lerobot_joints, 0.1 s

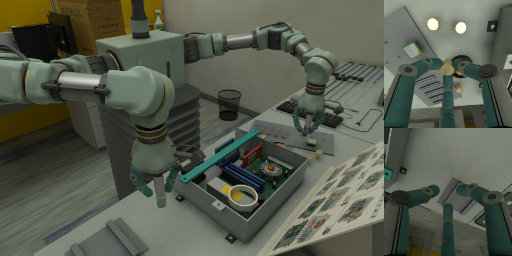R joints 119 49 -116 99 -103 101 -77, 495 -302 185, 0 0 -100, 1 -100 0, 32, tips 0 -24 146, 21 12 147, -21 12 147. L joints 103 44 -110 85 -108 96 -57, 555 307 106, 0 -1 -100, 42 -91 0, 18, tips 0 16 147, 16 -9 146, -14 -8 146. Torso joints 310. Base. Camera 840 -520 587, -63 59 -51, 69 72 -2
{"right_j1.pos": 118.9, "right_j2.pos": 49.4, "right_j3.pos": -116.1, "right_j4.pos": 99.0, "right_j5.pos": -103.4, "right_j6.pos": 100.8, "right_j7.pos": -77.5, "right_grip.pos": 23, "right_thumb_x.pos": 0.0, "right_thumb_y.pos": -23.9, "right_thumb_z.pos": 146.2, "right_index_x.pos": 20.8, "right_index_y.pos": 12.0, "right_index_z.pos": 146.6, "right_middle_x.pos": -20.9, "right_middle_y.pos": 12.2, "right_middle_z.pos": 147.1, "left_j1.pos": 103.5, "left_j2.pos": 44.5, "left_j3.pos": -110.1, "left_j4.pos": 84.6, "left_j5.pos": -108.3, "left_j6.pos": 96.2, "left_j7.pos": -56.8, "left_grip.pos": 12, "left_thumb_x.pos": 0.0, "left_thumb_y.pos": 16.2, "left_thumb_z.pos": 146.8, "left_index_x.pos": 16.1, "left_index_y.pos": -9.3, "left_index_z.pos": 146.4, "left_middle_x.pos": -13.6, "left_middle_y.pos": -7.7, "left_middle_z.pos": 145.9, "t1.pos": 310.0, "forward.pos": 0.0, "left.pos": 0.0, "turn_left.pos": 0.0}

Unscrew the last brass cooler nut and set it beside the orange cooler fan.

{"right_j1.pos": 118.9, "right_j2.pos": 49.4, "right_j3.pos": -116.2, "right_j4.pos": 99.0, "right_j5.pos": -103.5, "right_j6.pos": 100.8, "right_j7.pos": -77.5, "right_grip.pos": 23, "right_thumb_x.pos": 0.0, "right_thumb_y.pos": -24.0, "right_thumb_z.pos": 146.3, "right_index_x.pos": 20.3, "right_index_y.pos": 12.3, "right_index_z.pos": 146.4, "right_middle_x.pos": -20.7, "right_middle_y.pos": 12.2, "right_middle_z.pos": 147.1, "left_j1.pos": 97.0, "left_j2.pos": 44.8, "left_j3.pos": -110.0, "left_j4.pos": 84.3, "left_j5.pos": -109.7, "left_j6.pos": 89.7, "left_j7.pos": -57.8, "left_grip.pos": 2, "left_thumb_x.pos": 1.0, "left_thumb_y.pos": -0.7, "left_thumb_z.pos": 137.9, "left_index_x.pos": -4.2, "left_index_y.pos": 4.2, "left_index_z.pos": 133.3, "left_middle_x.pos": 5.1, "left_middle_y.pos": 2.6, "left_middle_z.pos": 134.9, "t1.pos": 309.9, "forward.pos": -0.1, "left.pos": 0.0, "turn_left.pos": 0.0}
